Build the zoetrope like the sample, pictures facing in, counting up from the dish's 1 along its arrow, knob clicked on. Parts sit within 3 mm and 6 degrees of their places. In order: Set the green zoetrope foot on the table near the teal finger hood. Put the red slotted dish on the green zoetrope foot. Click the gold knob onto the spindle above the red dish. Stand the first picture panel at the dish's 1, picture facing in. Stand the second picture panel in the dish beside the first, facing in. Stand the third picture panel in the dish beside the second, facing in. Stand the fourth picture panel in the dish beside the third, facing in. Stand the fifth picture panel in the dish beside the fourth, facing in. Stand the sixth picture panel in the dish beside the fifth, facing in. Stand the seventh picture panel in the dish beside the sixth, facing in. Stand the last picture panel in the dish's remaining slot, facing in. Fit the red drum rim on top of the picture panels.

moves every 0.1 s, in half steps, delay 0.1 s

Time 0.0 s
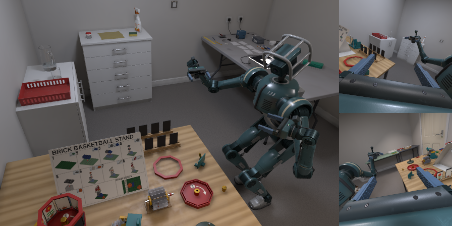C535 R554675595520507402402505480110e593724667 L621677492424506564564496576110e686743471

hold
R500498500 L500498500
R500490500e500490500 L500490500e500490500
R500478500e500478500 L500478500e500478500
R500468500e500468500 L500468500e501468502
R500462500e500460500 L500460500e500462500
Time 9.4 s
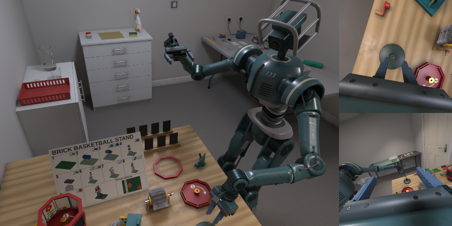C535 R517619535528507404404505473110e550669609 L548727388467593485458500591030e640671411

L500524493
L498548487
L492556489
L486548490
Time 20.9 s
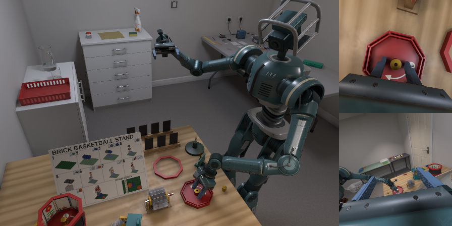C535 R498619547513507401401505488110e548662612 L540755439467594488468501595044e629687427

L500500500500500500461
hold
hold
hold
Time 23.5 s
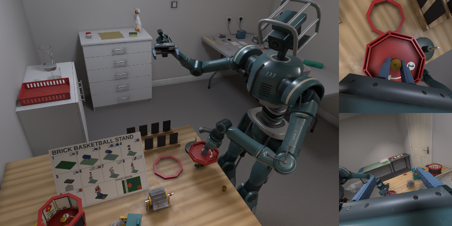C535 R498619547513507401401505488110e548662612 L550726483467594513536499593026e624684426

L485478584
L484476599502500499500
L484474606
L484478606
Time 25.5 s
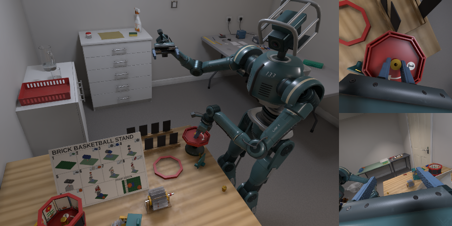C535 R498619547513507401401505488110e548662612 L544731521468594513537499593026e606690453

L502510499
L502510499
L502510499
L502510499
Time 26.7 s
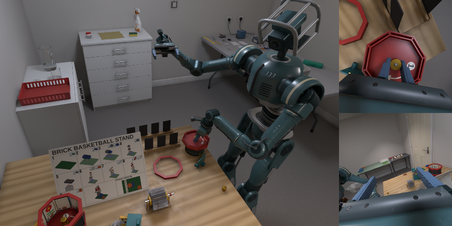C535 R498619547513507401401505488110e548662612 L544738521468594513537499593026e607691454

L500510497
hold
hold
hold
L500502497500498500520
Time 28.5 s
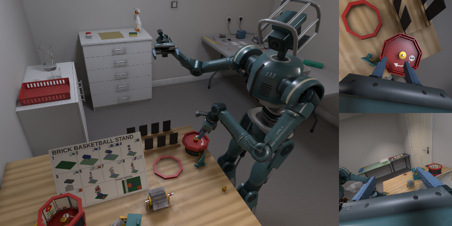C535 R498619547513507401401505487110e548662612 L550723511467594510526499597046e610689446

L553516402498470497500
L553516402499470498500
L552516400500470497500
L552516400499470496500
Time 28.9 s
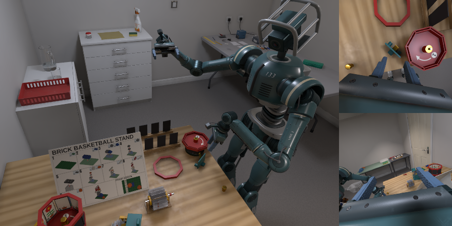C535 R498619547513507401401505487110e548662612 L561725490467594502504500600046e626690431

L553516402498470497500
L554516403499470498500
L553516402500470497500
L551518403500470497500
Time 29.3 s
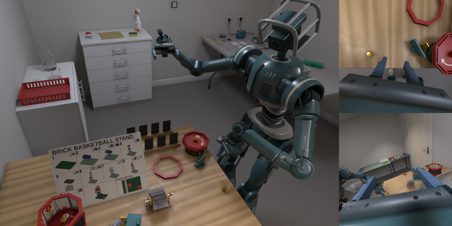C535 R498619547513507401401505487110e548662612 L573729465469595494479500598046e648682417

L539530414499474498500
L522548433499482498500
L503556456499488498500
L494556477
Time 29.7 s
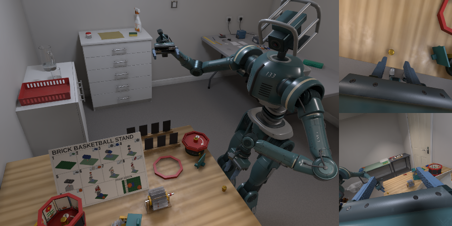C535 R498619547513507401401505488110e548662612 L580735450472595489464500593046e658677413

L491542491
L495522496500500500500
hold
hold
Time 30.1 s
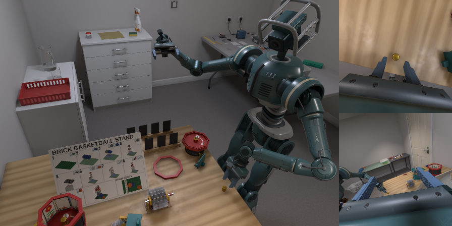C535 R498619547513507401401505488110e548662612 L579744446473595488461500592046e658679415

hold
L494520499
L488542496
L485552496
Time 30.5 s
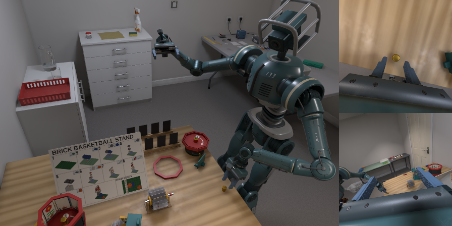C535 R498619547513507401401505488110e548662612 L578747446473595488461500592046e658679415

L487546495
L492528499
hold
hold
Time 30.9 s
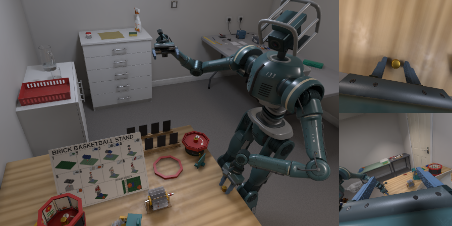C535 R498619547513507401401505488110e548662612 L576755446473595488461500592046e656683418

L499498498500500500460
L499500498500500500460
L499500498500500500460
hold
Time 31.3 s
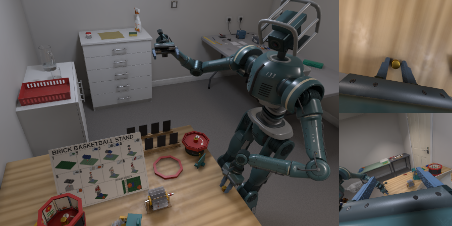C535 R498619547513507401401505488110e548662612 L576755445473595488462500592023e656683418

hold
hold
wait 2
L500472500
L501442502
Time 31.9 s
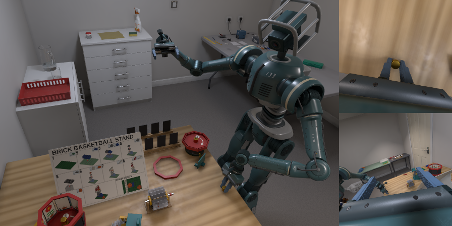C535 R498619547513507401401505488110e548662612 L576755445473596488462500592022e656683417

L498414504
L497404510500502500500
L489406530500510500500e475480486
L480420551500516500500
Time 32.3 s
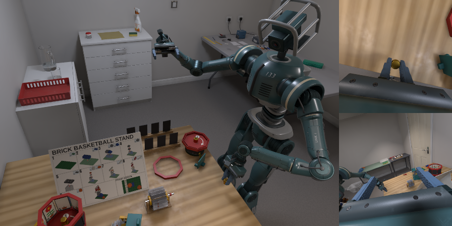C535 R498619547513507401401505488110e548662612 L575736447472595489463500593022e654678414

L467446575500522500500
L461470591500526500500
L457488599500528500500
L457498599500530500500
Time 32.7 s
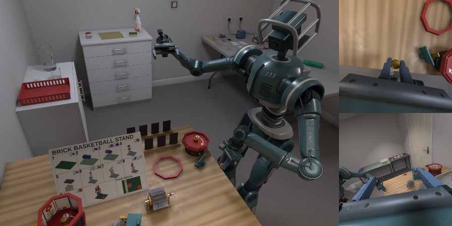C535 R498619547513507401401505488110e548662612 L568726464471595493479500598022e639684420

L458502600502530499500
L458500600503528500500
L457498602501528502500
L458498600501530502500
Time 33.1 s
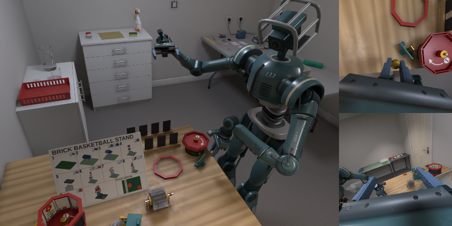C535 R498619547513507401401505488110e548662612 L560726483471596499498500600022e627688429

L458500600500530500500
L458500600500528500500
L458500600501528502500
L461500594501528502500
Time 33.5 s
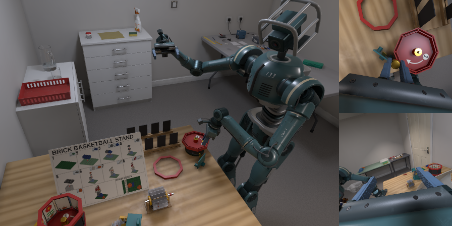C535 R498619547513507401401505488110e548662612 L551726504471596505519501598022e612689443

L469504573500522500500
L479508549502516499500
L490508524
L497502507501502502500
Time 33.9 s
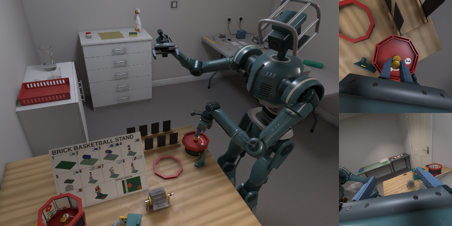C535 R498619547513507401401505488110e548662612 L544727520473596510535500593022e603688454

hold
L502500499
hold
L500504500
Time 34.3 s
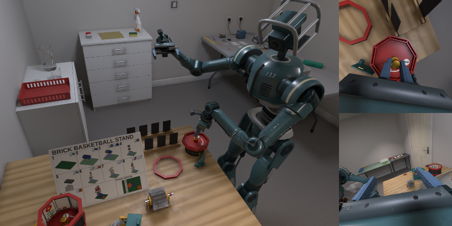C535 R498619547513507401401505488110e548662612 L544727521472595511536500593022e603688455

L499510498
L499512498
L500512500
L500510500
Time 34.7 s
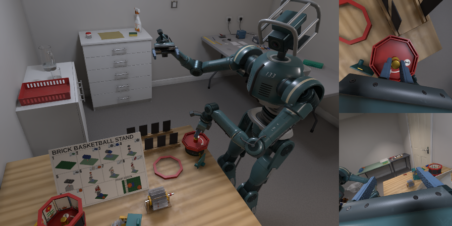C535 R498619547513507401401505488110e548662612 L544730521472595511536500593022e604688455

L500510500
L500512500
L500514497
L499512498
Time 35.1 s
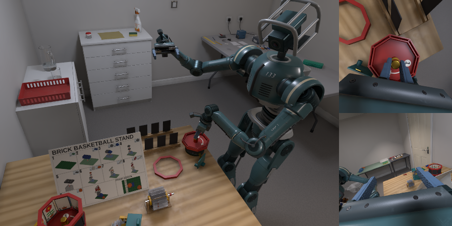C535 R498619547513507401401505488110e548662612 L544732521472595511536500593022e604689455

L500512497
L500500500
hold
hold
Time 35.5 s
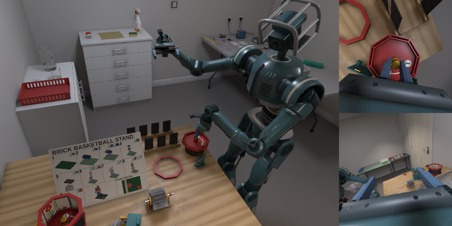C535 R498619547513507401401505488110e548662612 L544732521472595511536500593022e604689455

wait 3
L502508499
L502514499
L502520499499500498500
L502524499
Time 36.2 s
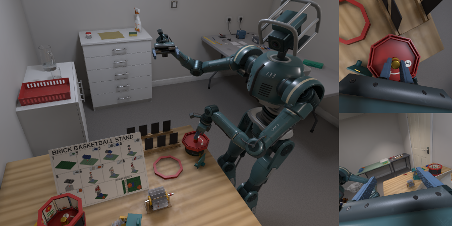C535 R498619547513507401401505488110e548662612 L544732521471595511536500593022e604689455

L500528497
L500532497
hold
hold
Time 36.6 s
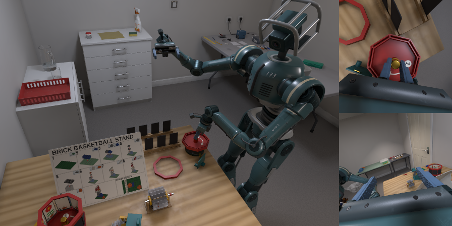C535 R498619547513507401401505488110e548662612 L544733521471595511537500593023e605689455

hold
hold
L502516496
L502506496
L502500496
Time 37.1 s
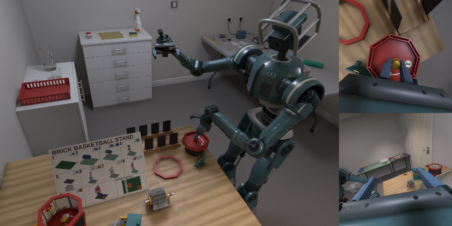C535 R498619547513507401401505488110e548662612 L544733521471595511537500593022e604689455

L502496496
hold
hold
hold
L502500499500500500500
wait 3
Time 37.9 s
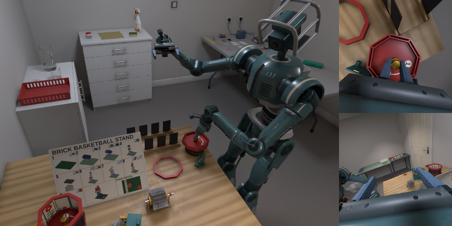C535 R498619547513507401401505488110e548662612 L544733521472595511537500593022e604689455

L500500500
hold
hold
hold
L500500500500500500522
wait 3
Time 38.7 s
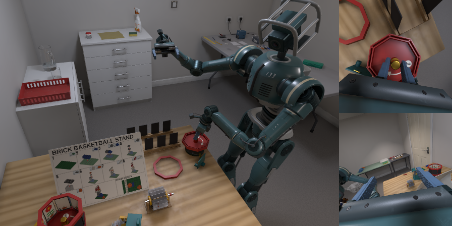C535 R498619547513507401401505488110e548662612 L544733521472595511537500593034e604689455

hold
hold
L500494500
L502468499
L503438493499498498500
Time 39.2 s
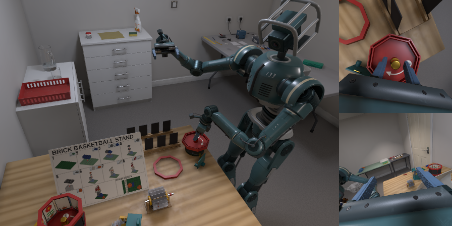C535 R498619547513507401401505488110e548662612 L544733521472595511537500593044e604689455

L503416480499496498500
L508412463500492500500
L514426436500486500500
L518450419500482500500e512470433
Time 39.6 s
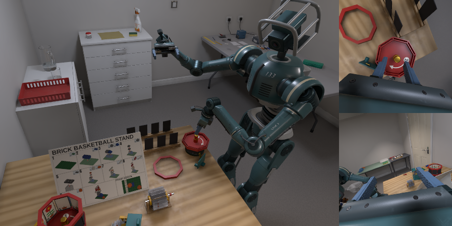C535 R498619547513507401401505488110e548662612 L545715516472595509532500595044e602683449

L517482420500482500500e523476432
L513512432499484498500
L508534460
L503538483500496500500
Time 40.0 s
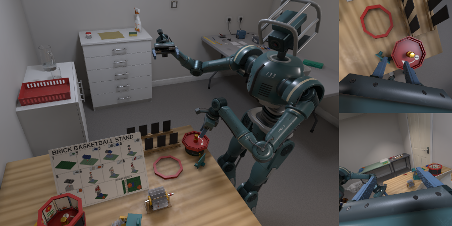C535 R498619547513507401401505488110e548662612 L548713500471596506520500598044e607681438

L499526496
hold
hold
hold
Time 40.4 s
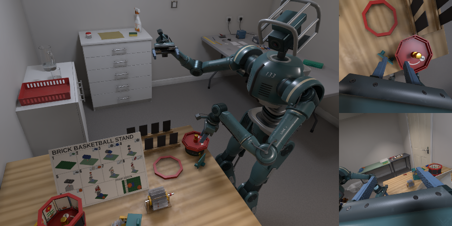C535 R498619547513507401401505488110e548662612 L548717499471596506519500598044e609682437

B498498496
B494493485
B488487471
B482480456
B477475444
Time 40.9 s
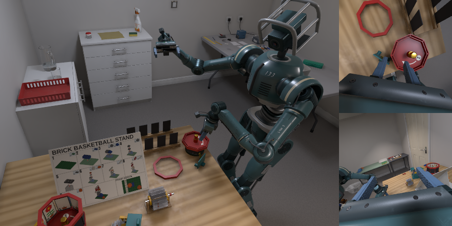C535 R500619559507508401400505493110e557662626 L548717509472596508525500597044e604682447

B473471435
B470468430
B469467427
B469468427
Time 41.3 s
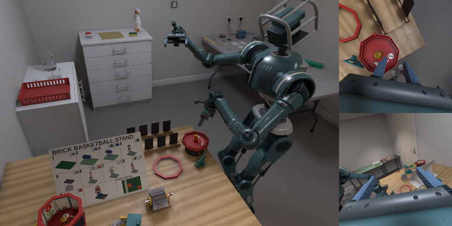C535 R515619604488507401401505513110e585662659 L552717545474596513544500590044e594682474

B470470431
L500500497 B473472437
B477476446
B483481458
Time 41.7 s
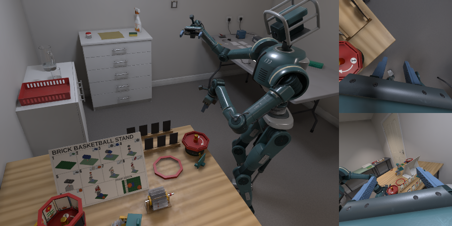C535 R539619644468507406405505532110e617662683 L564717579476596518561500580044e591682500

B489488473
B496494487
B503497497
B512494501
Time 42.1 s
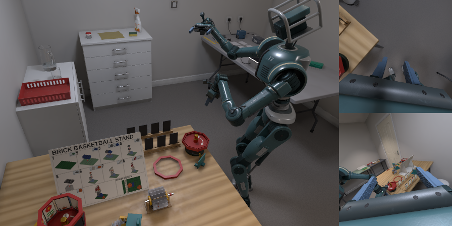C535 R550619658461507408408505539110e626662689 L570717591478596519566500575044e591682507

B521488501
B530482500
B538476499
B545472499
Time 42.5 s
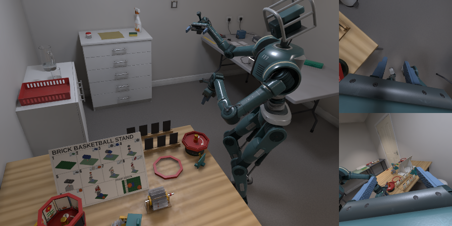C535 R542619662462507408408505539110e619662694 L563717596478596519566500575044e584682513

B550469499
B554467499
B557466499
B559465499
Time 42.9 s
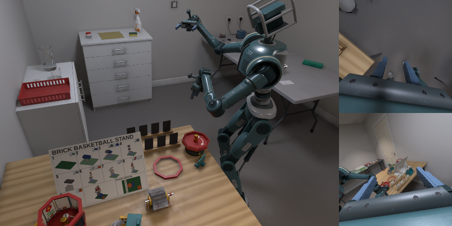C535 R524619679461507408408505539110e601662711 L544717613478596519566500575044e565682529

B557465499
B555466499
B551469499
B546472499
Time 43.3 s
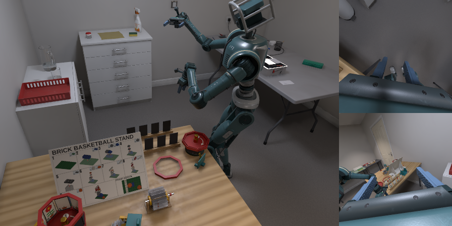C535 R500619701461507408408505539110e575662734 L520717635478596519566500575044e539682553

B540476499
B532481500
B524486500
B515491500
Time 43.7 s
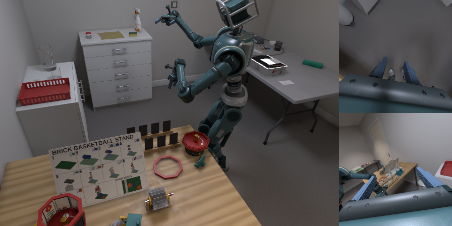C535 R487619713461507408408505539110e564662744 L507717646478596519566500575044e528682562

hold
B502499503
B503497508
B506494513
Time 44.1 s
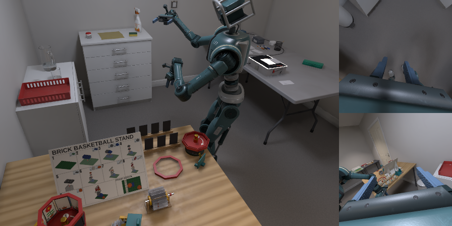C535 R484619716461507408408505539110e560662747 L504717649478596519566500575044e525682565

B509491519
B512489524
B515486529
B518484534
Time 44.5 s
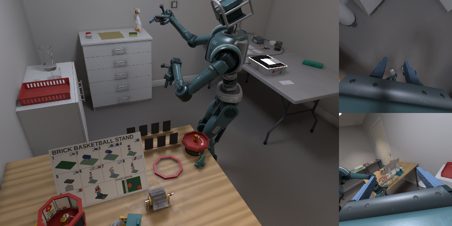C535 R475619712467507406406505533110e548662749 L499717647477596518561500579044e526682565

B520482540
B522481544
B524479549
B527476553
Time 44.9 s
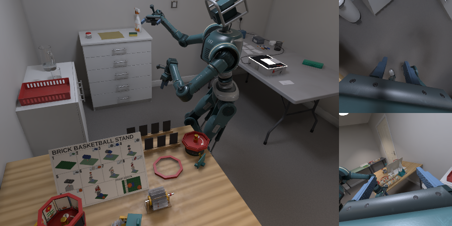C535 R461619706477507403403505523110e532662750 L492717644475596516553500585044e527682565

B529474557
B531473561
B533472565
B535471569
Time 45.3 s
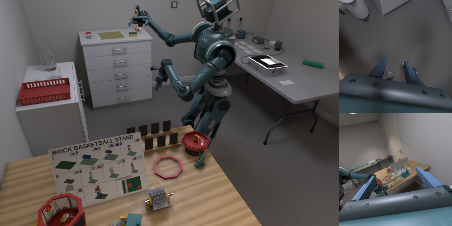C535 R440619693494507400400505507110e503662748 L481717637473596511538500593044e529682565

B537469572
B538468574
B539467577
B541466580
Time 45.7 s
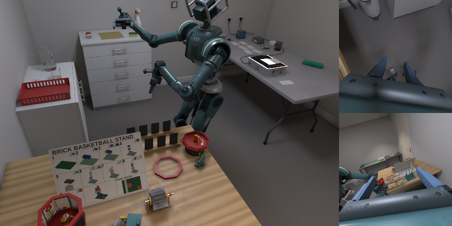C535 R415619668518507402402505483110e457662734 L468717623471596504515500599044e532682565

B542465582
B543465584
B544464585
B545463587
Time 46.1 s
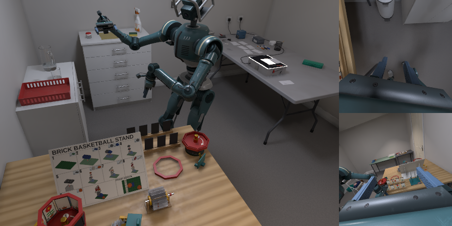C535 R396619638541507409409505459110e420662711 L458717607471596497490500600044e534682565

B545463587
B545463587
B545463588
B545463588
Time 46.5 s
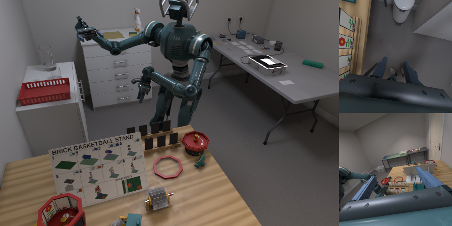C535 R385619606561507421421505439110e396662688 L453717590472596490468500595044e536682567

B545463587
B545463587
B544464585
B543465583
